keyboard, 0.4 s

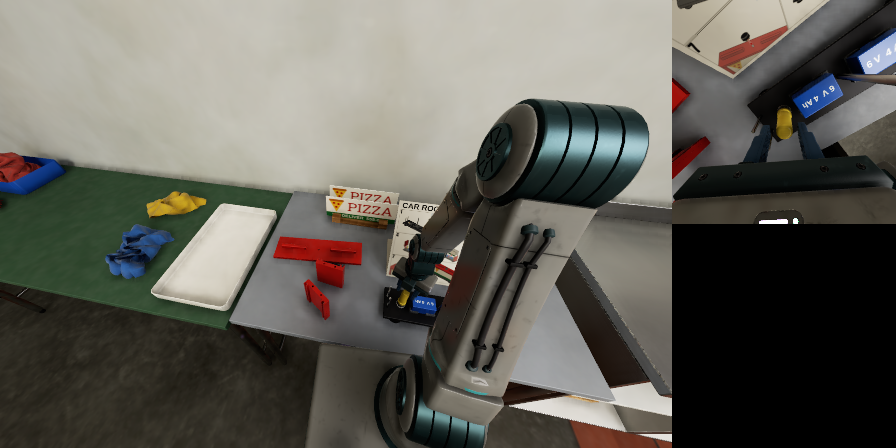R 224 665 331, 0 100 0, 76 0 -65, 38. Base. Camera 782, 0 73 69, 100 0 0

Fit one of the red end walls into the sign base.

> a46 r33 w18 q24
